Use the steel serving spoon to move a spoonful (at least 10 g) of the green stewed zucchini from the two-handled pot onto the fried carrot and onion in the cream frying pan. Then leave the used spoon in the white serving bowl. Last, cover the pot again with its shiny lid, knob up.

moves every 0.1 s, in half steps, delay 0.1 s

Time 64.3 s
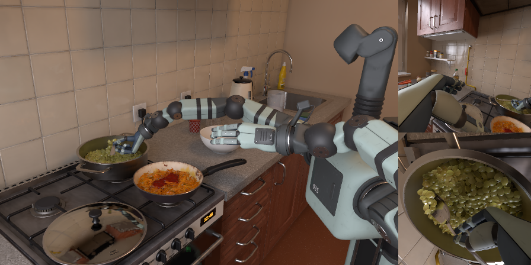C522 R421627534400503492503600493000t512532605i520543606m505542605r491537547e536587539 L521572424457547577590530532080t513510603i518411604m503411605r489410602e592563334

R508474473531500507500
R508472473532500505500i499493497m500497499
R508474475530502505500
R507480479523500506500
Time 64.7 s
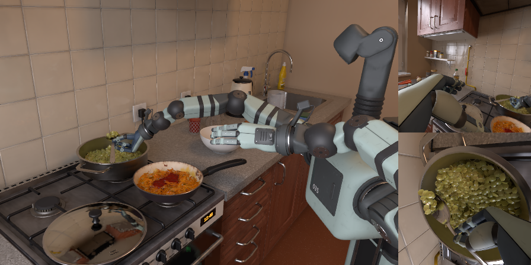C522 R422622528400500492498599516000t513532605i520543606m505542605r491537547e536582537 L521572424457547577590530532080t513510603i518411604m503411605r489410602e592563334

R506488487516500502500
R505492495
hold
R502498500
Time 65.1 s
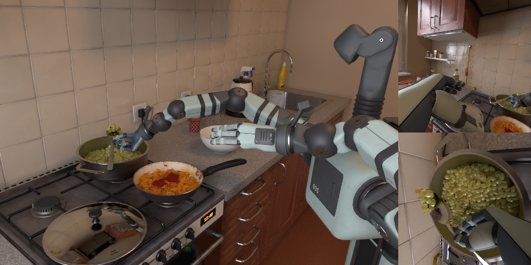C522 R423619525400499492496596528000t513532605i521543606m505543606r492537547e536579534 L521572424457547577590530532080t513510603i518411604m503411605r489410602e592563334

hold
hold
hold
hold
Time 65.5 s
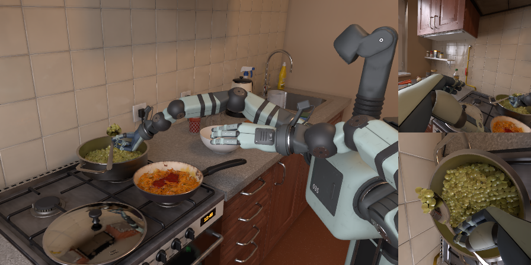C522 R423619525400499492497596528000t513532605i521543606m505543606r491537547e536579534 L521572424457547577590530532080t513510603i518411604m503411605r489410602e592563334

hold
hold
hold
R513496492500498500500
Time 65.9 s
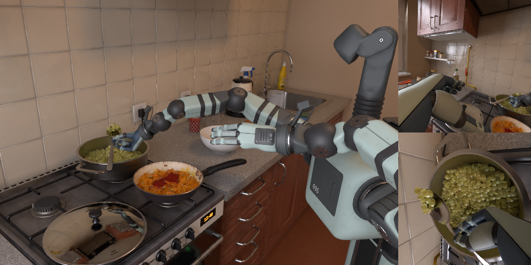C522 R423619525400499492497596528000t513532605i521543605m505543606r491537547e536579534 L521572424457547577590530532080t513510603i518411604m503411605r489410602e592563334

R527492484500494500500
R547486473500490500500
R564482463498488498500
R573480457497484495500
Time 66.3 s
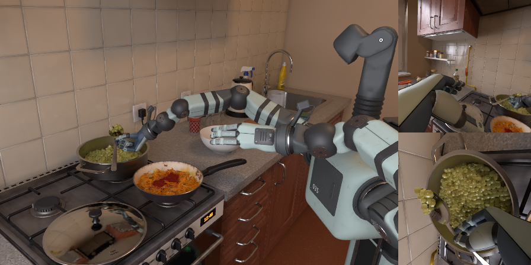C522 R428618522401499488496596528000t513532605i521543605m505543606r491537547e539577538 L521572424457547577590530532080t513510603i518411604m503411605r489410602e592563334

R576480453497482495500
R578486451499482496500
R578490451498482498500
R578496453498482498500
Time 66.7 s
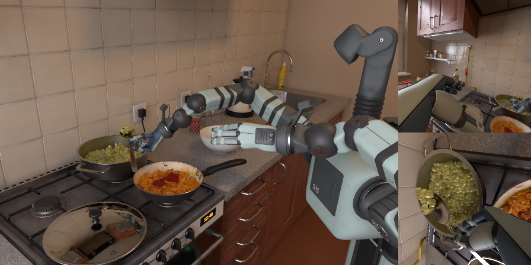C522 R444615512403501476495597525000t513532605i521543605m505543606r491537547e548574547 L521572424457547577590530532080t513510603i518411604m503411605r489410602e592563334

R578500455496482497500
R578506453496482497500
R578510453498482498500
R578512453498482498500
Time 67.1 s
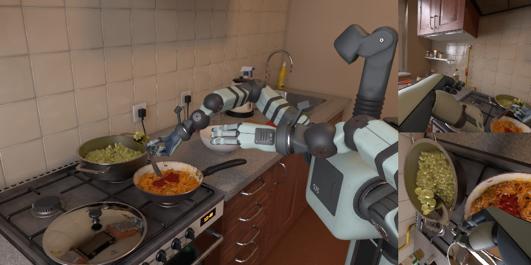C522 R460615502407502464493597522000t513532605i521543605m505543606r491537547e555575554 L521572424457547577590530532080t513510603i518411604m503411605r489410602e592563334

R578512455496482497500
R578512453496480497500
R578512455496480497500
R573512457495482495500
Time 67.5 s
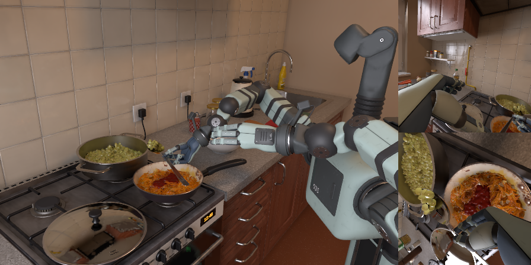C522 R476618492412503452492598520000t513532605i521543605m505543606r491537547e560578558 L521572424457547577590530532080t513510603i518411604m503411605r489410602e592563334

R567508462493484495500
R556504466491488493500
R547502473488490488500
R536498477482492485500
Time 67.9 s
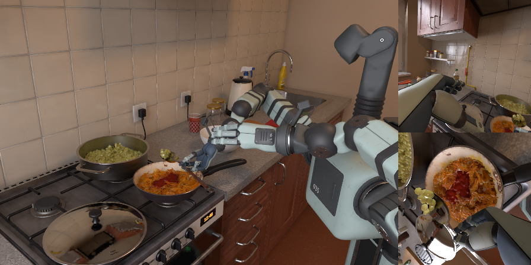C522 R490620483419503442494599514000t513532605i521543605m505543606r491537547e564580561 L521572424457547577590530532080t513510603i518411604m503411605r489410602e592563334

R529494482478494483500
R520492489477496480500i497493497m500496498
R511490494475498476500
R505488497474498474500
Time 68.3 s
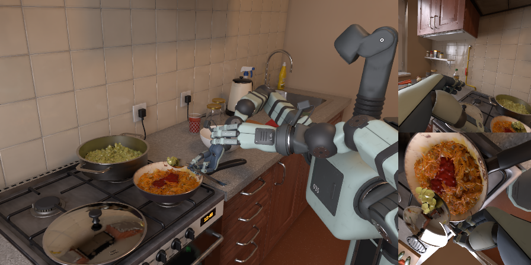C522 R496620479422504438506600499000t513532605i521543605m505543606r491537547e567583563 L521572424457547577590530532080t513510603i518411604m503411605r489410602e592563334

R502486500473500476500
R500486502473500476500
R497484504472500473500
R495484505472500473500
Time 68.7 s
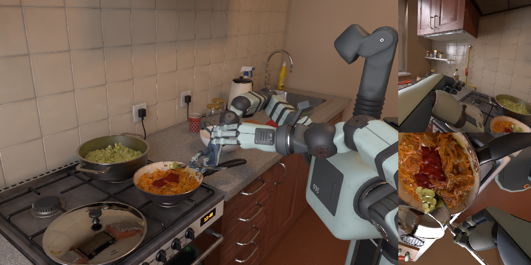C522 R496617479423507436527594477000t513532605i520543605m505543606r491537547e569587566 L521572424457547577590530532080t513510603i518411604m503411605r489410602e592563334

R495482507471500475500
R495482509473500476500
R492482511474500474500
R490482511472500473500
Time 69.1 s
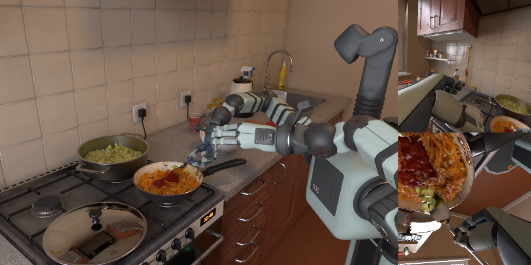C522 R495614481425508435542582461000t513532605i520543605m505543606r491537547e570589567 L521572424457547577590530532080t513510603i518411604m503411605r489410602e592563334

R490484513471500475500
R488486514473500476500
R488486514473500476500
R487488516474500474500
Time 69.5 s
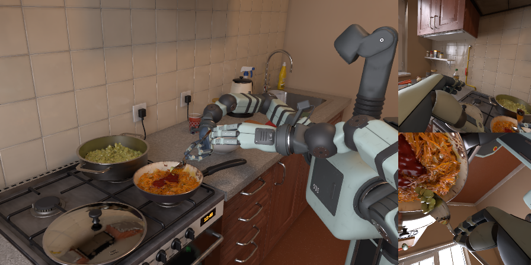C522 R492611484426508433556563446000t513532605i520543605m505543606r491537547e570591567 L521572424457547577590530532080t513510603i518411604m503411605r489410602e592563334

R485490518474500474500
R483492518474500474500
R483494518471500475500
R485494520471500475500
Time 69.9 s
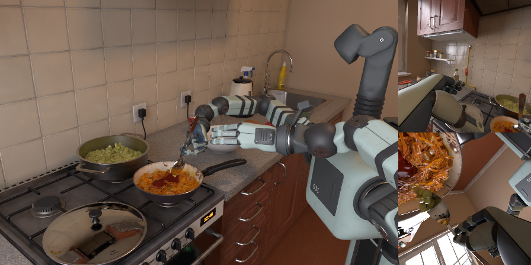C522 R488610488428509431567536435000t512532605i520542605m505543606r491537547e569593567 L521572424457547577590530532080t513510603i518411604m503411605r489410602e592563334

R485494520475500476500
R488494512481500481500e486524498
R493496505486500488500e488534500
R495498505487500490500e490536500
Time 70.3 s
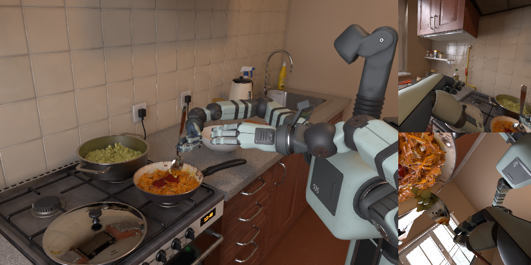C522 R485609491430508429571515431000t512532605i520542605m505543606r491537547e567596566 L521572424457547577590530532080t513510603i518411604m503411605r489410602e592563334

R495494505489500490500e488534496
R495496507489502490500e490538497
R493496507487502490500e491538495
R493496509486500488500m500494497e485544492
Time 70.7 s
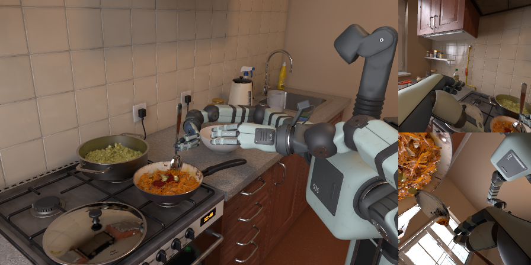C522 R483608493430508429571504430000t512532605i520542605m505543606r491537547e566604566 L521572424457547577590530532080t513510603i518411604m503411605r489410602e592563334

R491494509484500485500e481546489
R492494511484500485500e488540488
R495494509487500490500e487530490
R497496506493500495500e491518493
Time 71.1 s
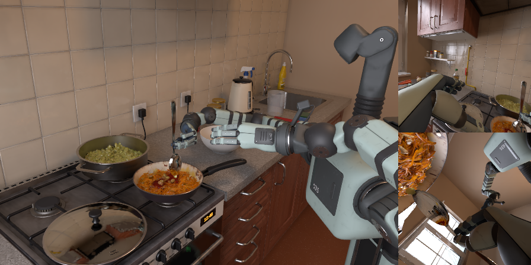C522 R481608495431507428571489430000t512532605i520542605m506543606r491537547e563612564 L521572424457547577590530532080t513510603i518411604m503411605r489410602e592563334

hold
R502496498
R505496497500500500500
hold
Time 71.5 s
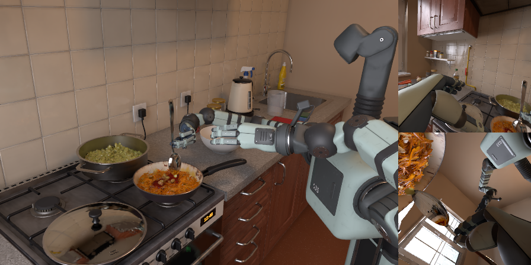C522 R480608496431507428571485431000t512532605i520542605m506543606r491537547e562615563 L521572424457547577590530532080t513510603i518411604m503411605r489410602e592563334

R502498498
hold
Ri499495498
hold
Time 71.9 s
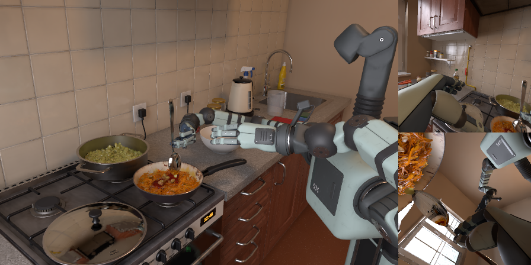C522 R480608496431507428571485431000t512532605i520542605m506543606r491537547e562615563 L521572424457547577590530532080t513510603i518411604m503411605r489410602e592563334

R498494500502502502500
R492490501505504505500
R477482503511508510500
R463472504518512513500
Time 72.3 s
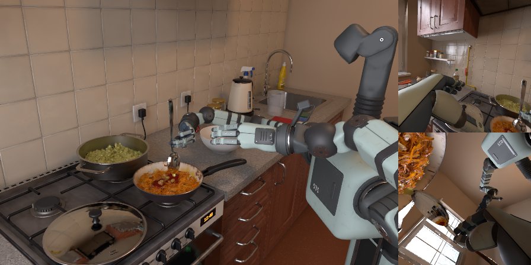C522 R478607497429507430570488429000t512532605i521541605m506543606r491537547e561613563 L521572424457547577590530532080t513510603i518411604m503411605r489410602e592563334

R453466505522516516500
R450464507522518517500t502510497i498496499m499493496
R446468506522518517500
R444472508524520518500
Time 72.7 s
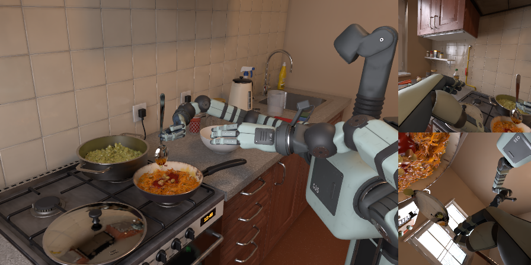C522 R468600499421508439561507421000t513532605i520542606m506543606r491537547e553605559 L521572424457547577590530532080t513510603i518411604m503411605r489410602e592563334

R440478507522522516500
R434482506520524513500
R428490507521526511500
R424498507519530511500
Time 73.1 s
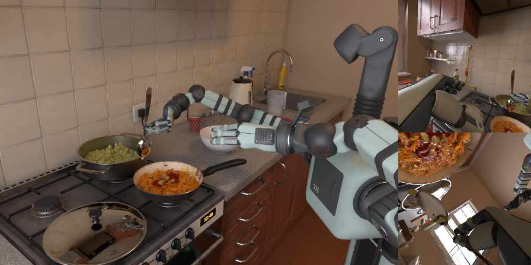C522 R456597501413508452549523416000t513531605i520542606m506542605r491537547e548600555 L521572424457547577590530532080t513510603i518411604m503411605r489410602e592563334

R420506506517532509500
R416512507517532507500
R410516506517534507500
R408518506515536506500
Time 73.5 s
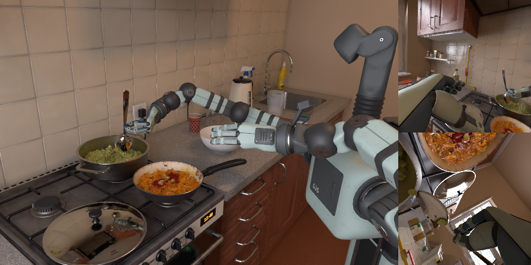C522 R438598503404508473528537412000t513531605i520542606m506542605r491537547e541596547 L521572424457547577590530532080t513510603i518411604m503411605r489410602e592563334

R410520506513536506500
R412518507513534506500
R430514505511528506500
R455508503508520503500
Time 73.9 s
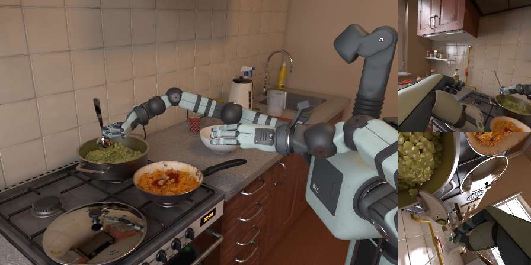C522 R418603506400506498505547412000t513531605i520542606m506542605r491537547e531593533 L521572424457547577590530532080t513510603i518411604m503411605r489410602e592563334

R479504503504512503500
hold
R502500500
hold
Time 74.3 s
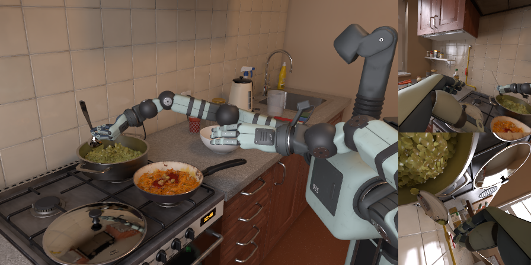C522 R411604507400504508496551414000t513531605i520542606m506542605r491537547e528592525 L521572424457547577590530532080t513510603i518411604m503411605r489410602e592563334

hold
hold
hold
hold
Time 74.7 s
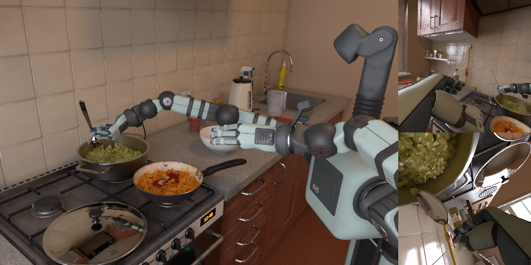C522 R411604507400504508496551414000t513531605i520542606m506542605r491537547e528592524 L521572424457547577590530532080t513510603i518411604m503411605r489410602e592563334

R506500499
hold
hold
hold
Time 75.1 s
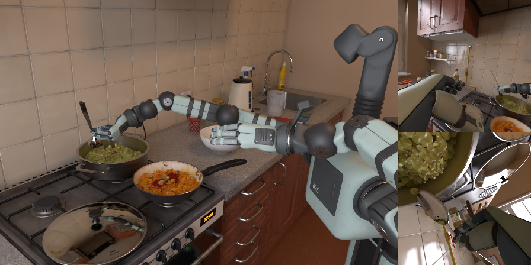C522 R411604507400504508496551414000t513531605i520542606m506542605r491537547e528592525 L521572424457547577590530532080t513510603i518411604m503411605r489410602e592563334

R506504499502500498500
R506514501505498497500
R508530503509498493500
R510542503513496492500
R509548505515496492500m498495497
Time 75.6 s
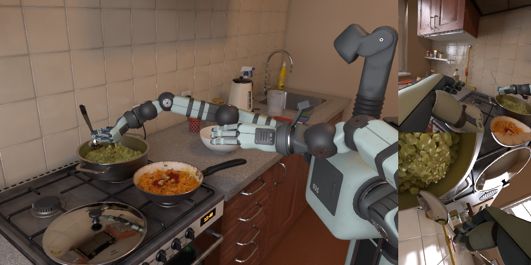C522 R412608507400507507498554416000t513531605i520542606m506542605r491537547e527592524 L521572424457547577590530532080t513510603i518411604m503411605r489410602e592563334

R509548507515496494500
R511544510513496496500
R512538514509496497500m500496498
R512532516506494499500
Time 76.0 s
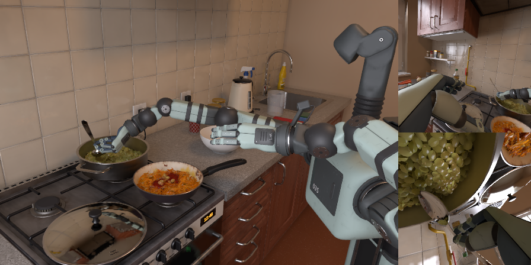C522 R413619509401511504504563422000t513531605i520542606m504542605r491537547e527595525 L521572424457547577590530532080t513510603i518411604m503411605r489410602e592563334

R510528516508494501500
R509528518512494500500
R511528518514494500500
R511524518520494501500
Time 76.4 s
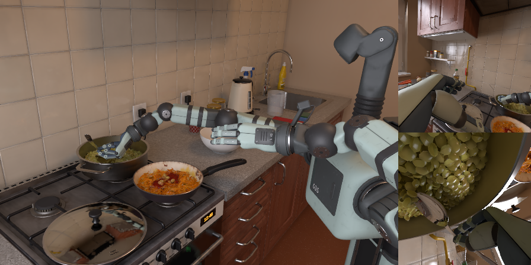C522 R414626513401511501507568427000t512531605i520542605m505543605r491537547e528597526 L521572424457547577590530532080t513510603i518411604m503411605r489410602e592563334

R509524520524496500500
R507520519528498500500
R503522521528502500500
R501520522526508500500
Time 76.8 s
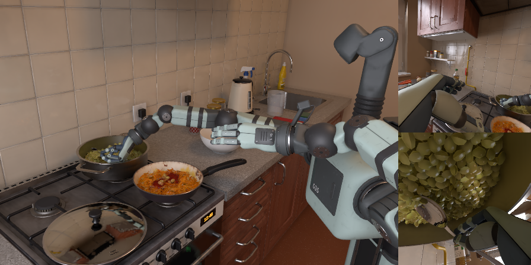C522 R415630516401511500509579439000t512531605i520542605m505543605r491537547e528597527 L521572424457547577590530532080t513510603i518411604m503411605r489410602e592563334

R499518522522512499500
R500514524518510499500
R502508525514506500500i499497499m499493497
R506504527508502501500
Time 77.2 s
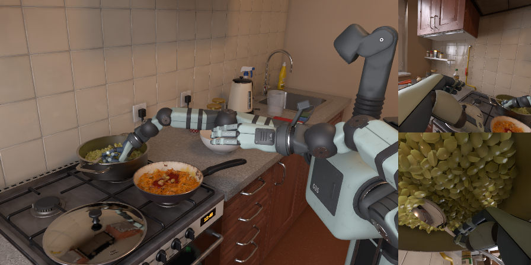C522 R415634521401511507506588453000t512531605i520541605m505544606r491537547e527597525 L521572424457547577590530532080t513510603i518411604m503411605r489410602e592563334

R508500528504498501500
R510500530502496500500
R510498528504496501500t502513496i499495498
R510500526504494501500
